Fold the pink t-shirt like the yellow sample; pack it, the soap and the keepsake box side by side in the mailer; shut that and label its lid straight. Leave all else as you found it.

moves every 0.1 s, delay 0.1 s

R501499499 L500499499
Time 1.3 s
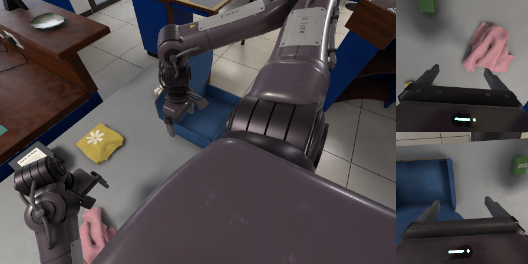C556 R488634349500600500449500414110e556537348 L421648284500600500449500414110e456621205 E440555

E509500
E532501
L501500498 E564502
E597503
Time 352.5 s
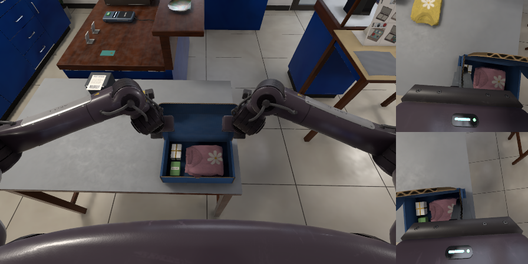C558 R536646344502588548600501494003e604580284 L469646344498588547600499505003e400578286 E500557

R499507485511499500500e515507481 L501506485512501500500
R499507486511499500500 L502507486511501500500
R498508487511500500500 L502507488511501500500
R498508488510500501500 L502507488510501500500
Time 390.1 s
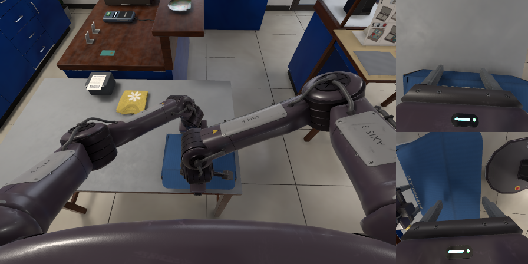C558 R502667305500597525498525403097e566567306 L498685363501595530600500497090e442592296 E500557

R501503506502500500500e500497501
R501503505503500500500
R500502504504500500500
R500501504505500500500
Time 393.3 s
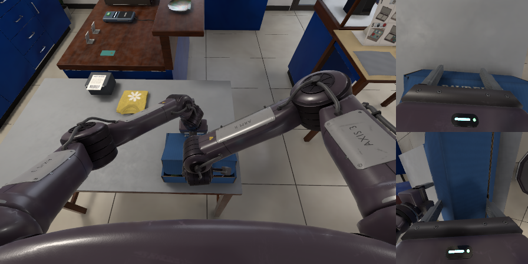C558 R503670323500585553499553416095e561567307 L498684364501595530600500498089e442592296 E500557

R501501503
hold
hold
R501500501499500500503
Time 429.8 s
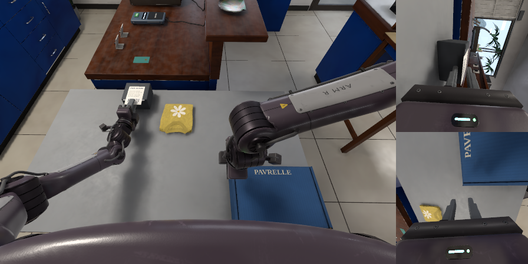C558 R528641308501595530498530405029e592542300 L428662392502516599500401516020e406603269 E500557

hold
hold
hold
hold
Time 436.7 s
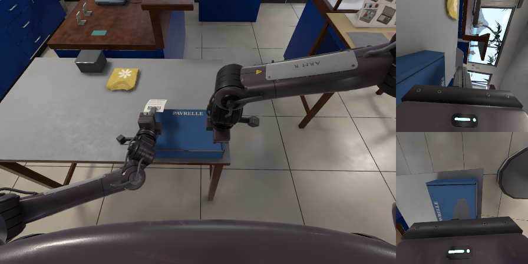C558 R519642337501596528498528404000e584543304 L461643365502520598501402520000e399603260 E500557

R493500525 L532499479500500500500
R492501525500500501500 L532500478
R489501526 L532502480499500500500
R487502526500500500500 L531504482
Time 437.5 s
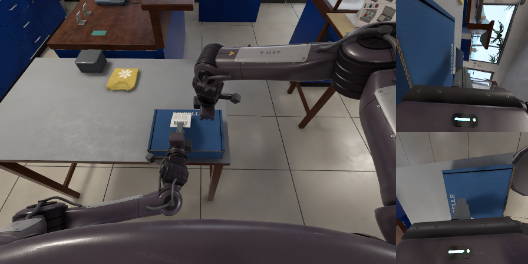C558 R509644360500596527498527404000e569547308 L487646349502521598501402521000e417615258 E500557

R496500504 L507501496
hold
R501499499
hold
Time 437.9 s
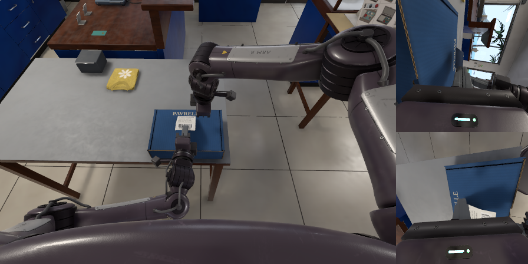C558 R507645363500596528498528404000e565548309 L490647347502522598501402522000e420616259 E500557

hold
R498500500 L500500499
R495501500 L500501500
R492502501 L500502500
R491502502 L500503500
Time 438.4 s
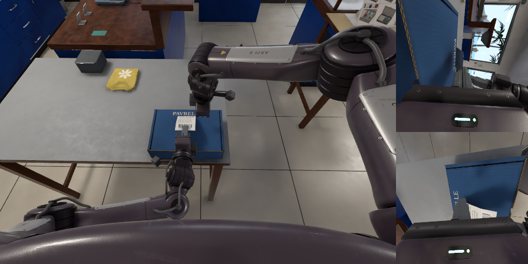C558 R506645363500596528498528404000e564548309 L490648347502522598501402522000e420616259 E500557

R488504502 L500504499
R487505503 L500505498
R486505503 L501506497
R486506503 L501507497
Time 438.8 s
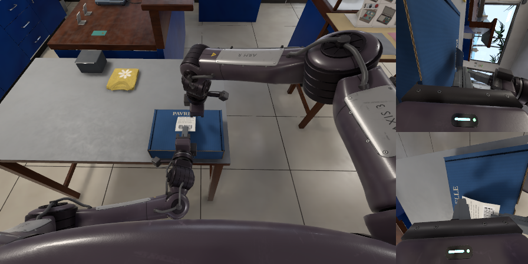C558 R502647365500596528498528404000e558550309 L490649347502522598501402522000e421616258 E500557

R487508502 L500507497
R488508502 L500507496
R489508501 L500507496
R490510501 L500507496
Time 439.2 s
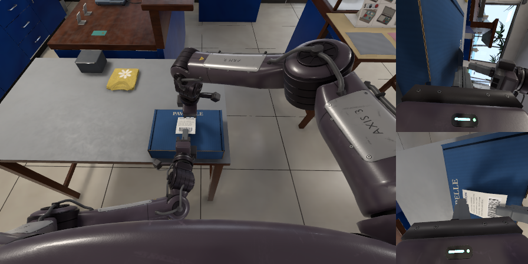C558 R495651367500596528498528404000e551554309 L491653346502522598501402522000e422617257 E500557

R492510501 L501506496
R494509500 L501505497
R497507499 L501504498
R500505499 L501502498
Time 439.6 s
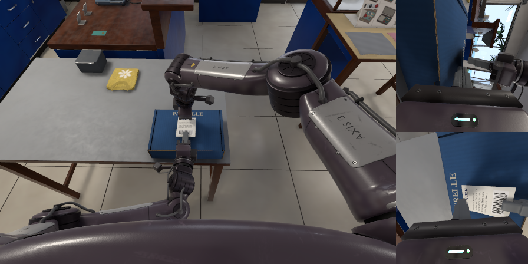C558 R491655368500596528498528404000e545558307 L490656345502522598501402522000e423617256 E500557

L501501499
L501500499
hold
hold
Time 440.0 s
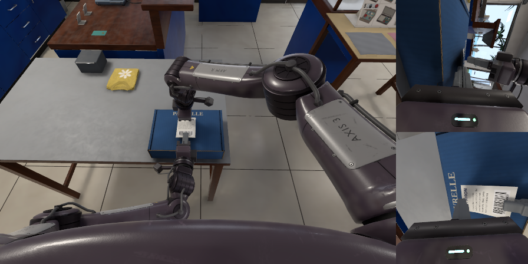C558 R491657368500596528498528404000e544559307 L490657345502522598501402522000e423618256 E500557

R500501498
R500502498e494500499
R501504498
R501505498
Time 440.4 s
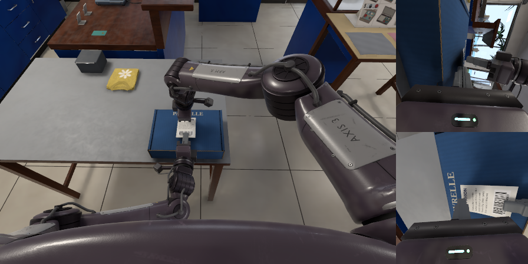C558 R490658368500596528498528404000e543559307 L490657345502522598501402522000e423618256 E500557

R501507498
R501506499
R501504499
R501502498
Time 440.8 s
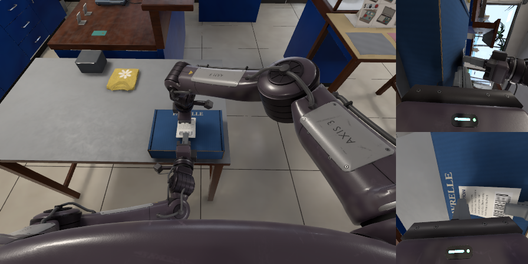C558 R491661368500596528498528404000e543560307 L490657345502522598501402522000e423618256 E500557

R501502498
hold
hold
L501498499500500500515
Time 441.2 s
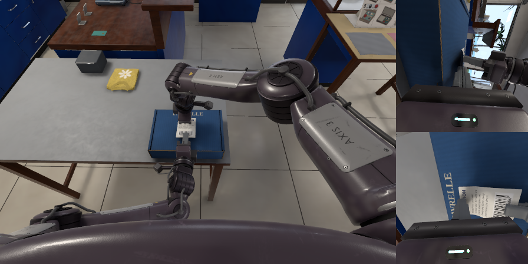C558 R491661368500596528498528404000e543561307 L490657345502522598501402522000e423618256 E500557

L501497499
hold
hold
hold
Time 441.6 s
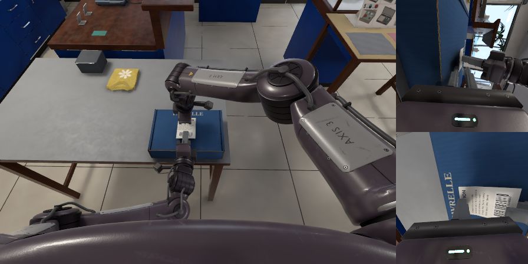C558 R491661368500596528498528404000e543561307 L491657345502522598500402522015e423618256 E500557

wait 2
L500498494
L500497489
L499496483
L498495479500500500505e495504483
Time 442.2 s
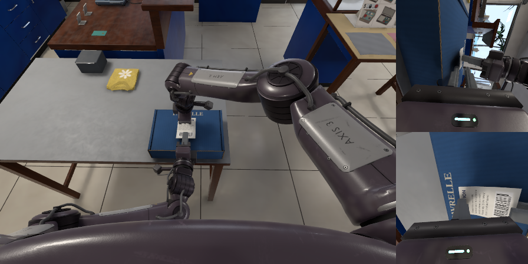C558 R491661368500596528498528404000e543561307 L490656343502522598501402522015e422618255 E500557

L492492477e490504474
L487489477499500500509e485501470
L483487478498500500500e483497469
L481486479498500500510e481494475
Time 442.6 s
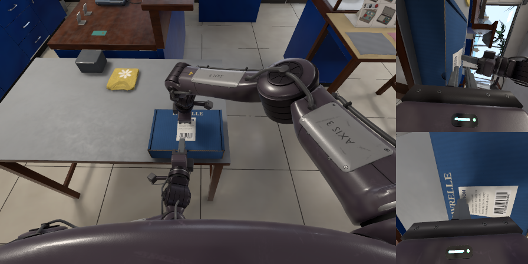C558 R490661368500596528498528404000e543561307 L488653335502523597500403523015e418618245 E500557

L478487485498500500500
L476487491498500500504
L474488496
L472488499499500500503
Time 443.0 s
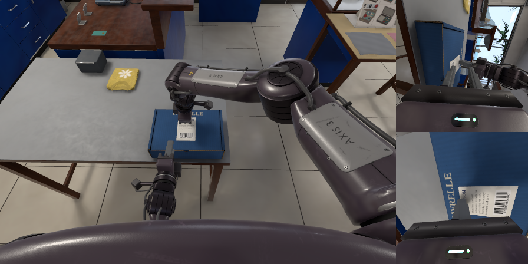C558 R491661368500596528498528404000e543561307 L478648328502526596500404526031e407614238 E500557

L472488500498500500500
L472488499498500501504
L472488499498499501500
L472488500498499500503
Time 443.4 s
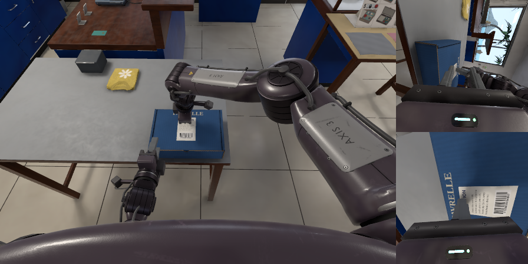C558 R491661368500596528498528404000e543561307 L466643327503529596501404529038e395605237 E500557

L472487500498500500500
L472487500498500500503
L476489499
L479491499499500500500
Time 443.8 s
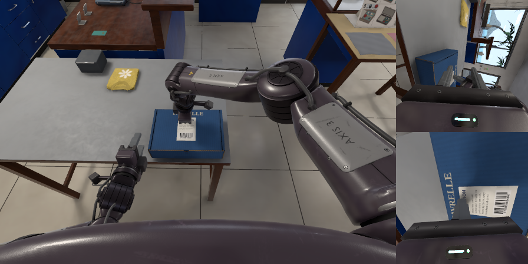C558 R491661368500596528498528404000e543561307 L451637328502533594501406533044e384592236 E500557

L484493500
L490494500
L495497499
hold
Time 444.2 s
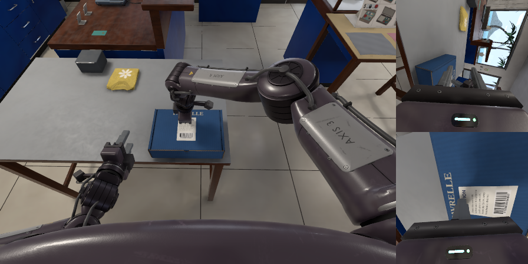C558 R491661368500596528498528404000e543561307 L444634328502534594501406534044e379582236 E500557

L501499499
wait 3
R501501497
R501501496
R500501493
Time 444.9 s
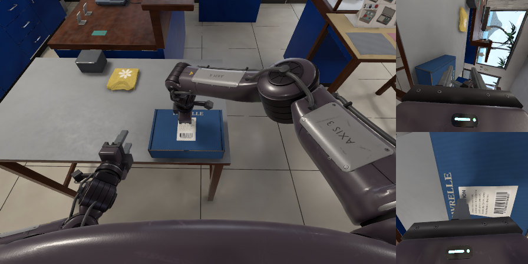C558 R491661368500596528498528404000e543561307 L443633328502534594501406534044e378582236 E500557

R500502490
R501502489
R501502488
R501502488
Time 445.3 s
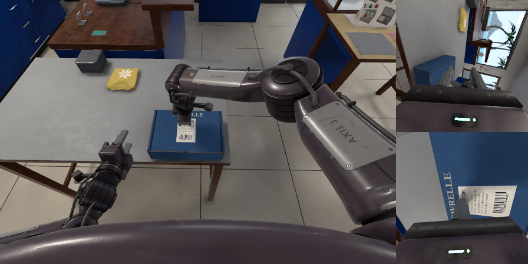C558 R491661365500596528498528404000e545560307 L443633327502534594501406534044e378582236 E500557

R501502489
R501502489
R501502488
R501502487
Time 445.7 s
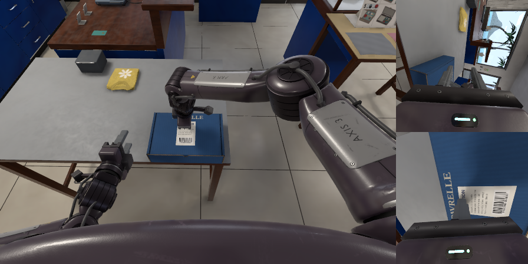C558 R491661362500596529498529404000e547560308 L443633327502534594501406534044e378582236 E500557

R501502488
R501502489
R502502490
R502502492
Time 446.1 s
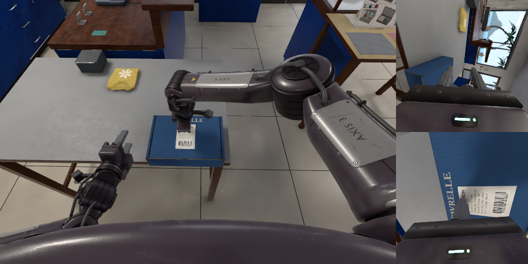C558 R490661358500596529498529404000e549559308 L443633328502534594501406534044e378582236 E500557

R502502494
R501502495
hold
R501502496
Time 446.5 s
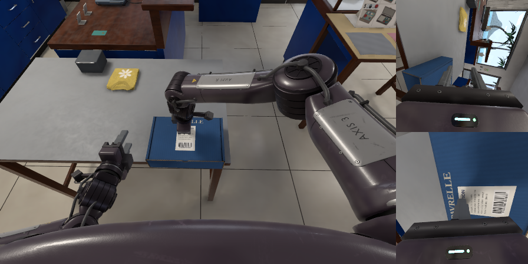C558 R490661356500596529498529404000e550559308 L443633327502534594501406534044e378582236 E500557

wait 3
R501502498
R501502500
R501503503
R501503506
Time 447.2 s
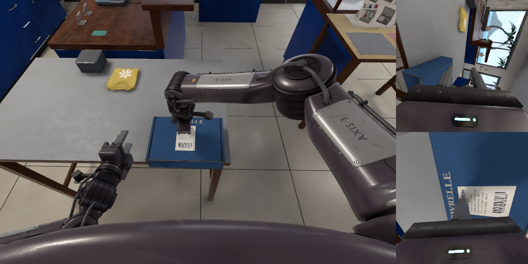C558 R490661356500596528498528404000e549559308 L443633328502534594501406534044e378582236 E500557

R502503509 L501500500499500500500
R502503511
R502503511
R503502510
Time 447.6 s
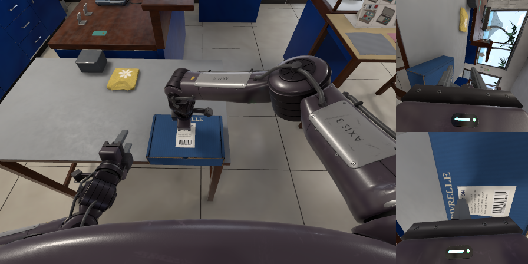C558 R490661361500596528499528404000e548560308 L443634328502534594501406534044e378582237 E500557

R503502509
R503503510
R502503510
R502502510
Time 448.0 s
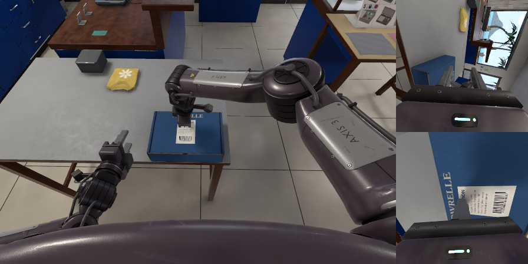C558 R490661365500596528499528404000e545561308 L443633328502534594501406534044e378582237 E500557

R502502510
R503502511
R503502510
R502502510
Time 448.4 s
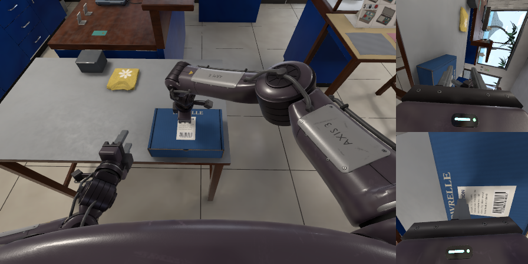C558 R491661369500596527499527404000e542562307 L444633328502535594501406535044e378582237 E500557

R502503510
R502503510
R502503509
R502503508
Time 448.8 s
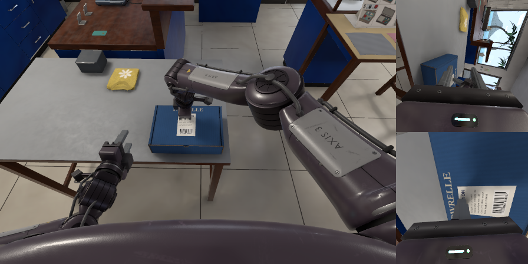C558 R491661374500596528499528404000e538563306 L444633328502534594501406534044e378582237 E500557

R502503505
R503502503
R503503502
hold
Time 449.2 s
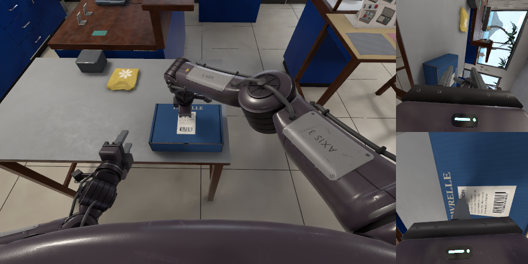C558 R491661376500596528499528404000e535564304 L444633328502535594501406535044e378582237 E500557

hold
R501499499
R501495498
R500492493
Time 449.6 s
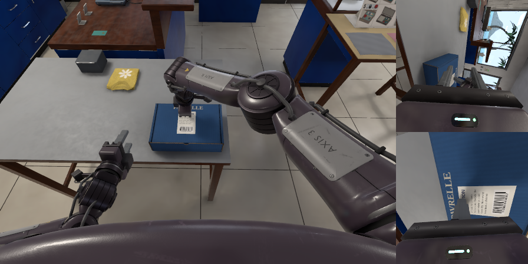C558 R491661376500596528499528404000e535565304 L444633328502535594501406535044e378582237 E500557

R501490486e513488507
R501493479e516487506
R502497477
R501503482
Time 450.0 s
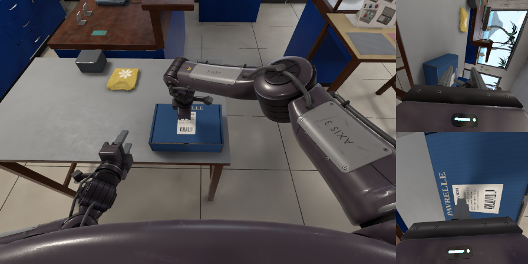C558 R490658370500596528498528404000e541559306 L444633327502535594501406535044e378582236 E500557

R501507489
R501508494
R501507498
hold
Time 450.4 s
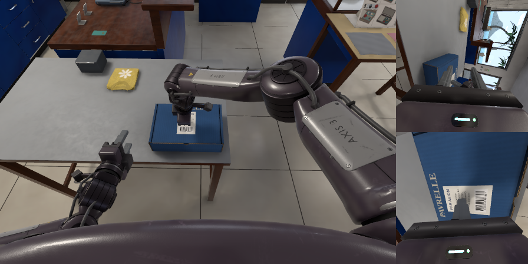C558 R490661365500596528498528404000e544560307 L443634327502535594501406535044e378582236 E500557

hold
hold
hold
R501498498
R501495497
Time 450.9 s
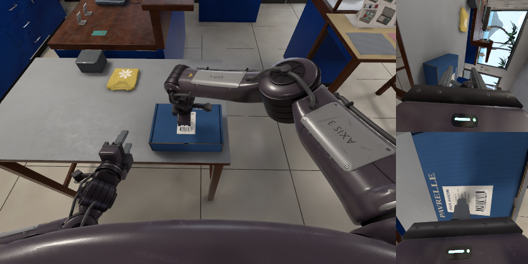C558 R490661366500596528498528404000e544560307 L443634328502535594501406535044e378582236 E500557

R501492493
R502491487
R502494481
R501498478
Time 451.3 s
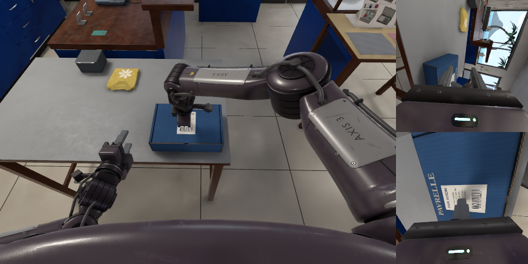C558 R490658362500596528498528404000e547558308 L444634327502535594501406535044e378582236 E500557

R500503482
R501507489
R501508494
R501507498
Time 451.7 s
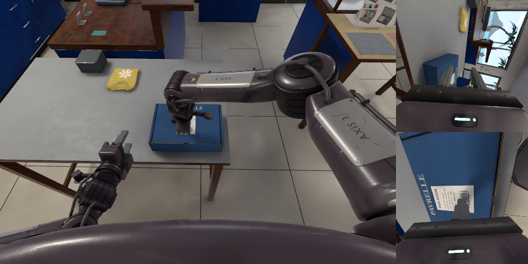C558 R490661355500596528498528404000e550559308 L443634327502535594501406535044e378582236 E500557

hold
R501501499
hold
hold
R501495499 L501499499500500500509
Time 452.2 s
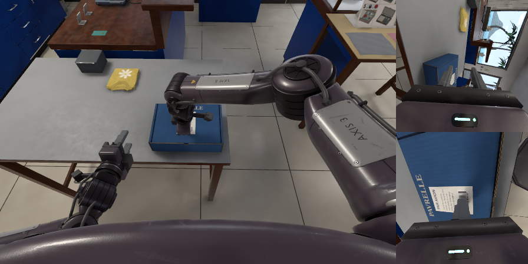C558 R490662356500596528498528404000e549560308 L443634328502535594501406535044e378582236 E500557

R501488499500500500510 L501499499500500500518
R504479497500500500509
R507474494500500500524 L501499499501500500528
R513471490e519478503
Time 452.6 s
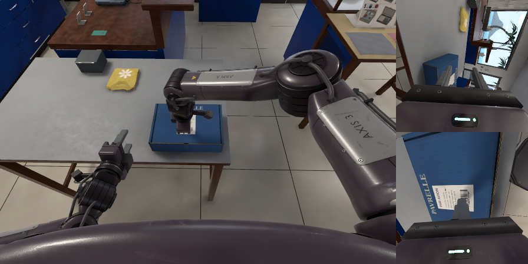C558 R491657355501596528498528404000e551557308 L444634327502535594500406535056e378581236 E500557

R519470484500500500540 L502499498500500500510
R523470482
R524471481500500500540 L501499499500500501509
R525473480
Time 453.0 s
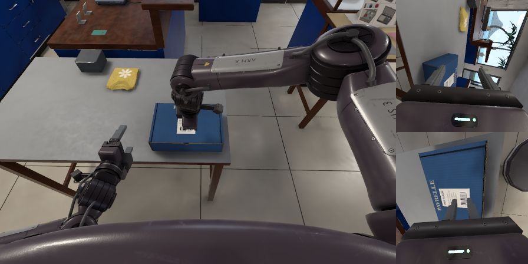C558 R496645350500596528498528404024e562547309 L444633327502534594500406534081e378581236 E500557

R526476480499500500519 L501499499500500500500
R529481479
R532484479500500500508
R533487478
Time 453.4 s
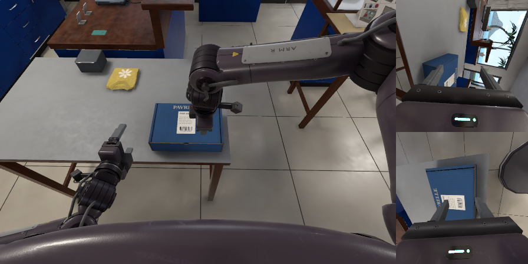C558 R507634342500596528498528404064e576541307 L443633327502534594501406534090e378581236 E500557

R533488478500500500509e530485487
R533488477e529484485
R533488478499500500506e530490483
R531490480
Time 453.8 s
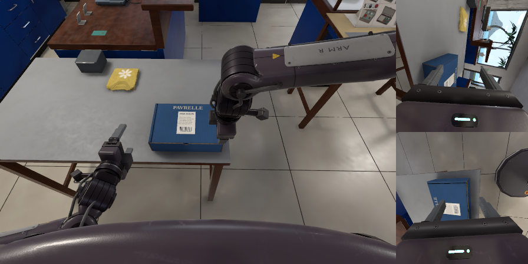C558 R521629333500596528499528404081e591536301 L443633328502534594501406534090e378581236 E500557

R526491483500500500503e524492483
R520493487e517491486
R513495491
R507498495
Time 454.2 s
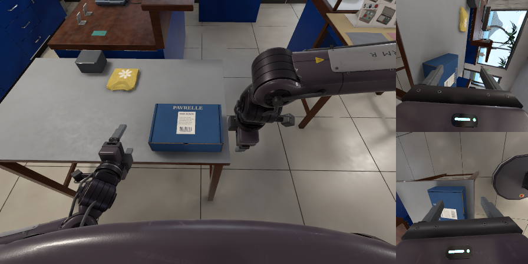C558 R534624324500596528499528404090e602532293 L443633328502534594501406534090e377581236 E500557

R502499497
hold
hold
hold
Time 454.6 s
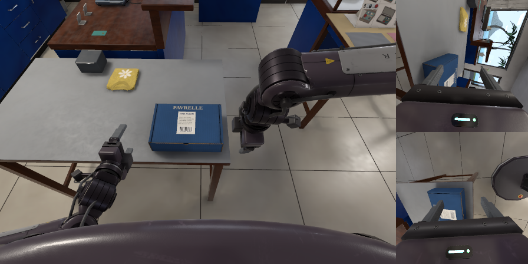C558 R536624323500596528499528404090e604532292 L443633328502534594501406534090e378581236 E500557

hold
hold
hold
hold
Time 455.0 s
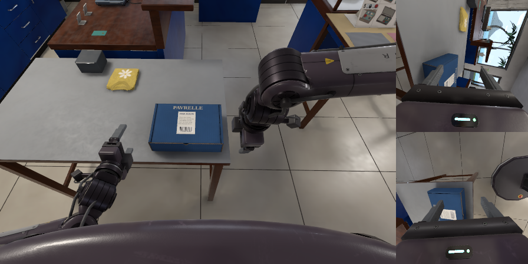C558 R536624323500596528499528404090e603532292 L443633328502534594501406534090e378581236 E500557

hold
hold
hold
hold
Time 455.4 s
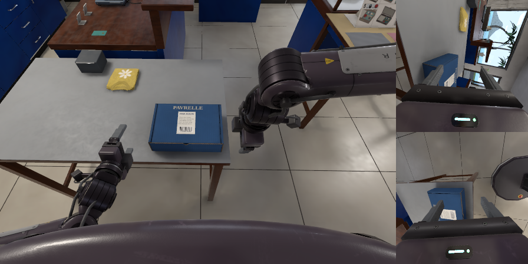C558 R536624323500596528499528404090e604532292 L443633328502534594501406534090e378581236 E500557

done
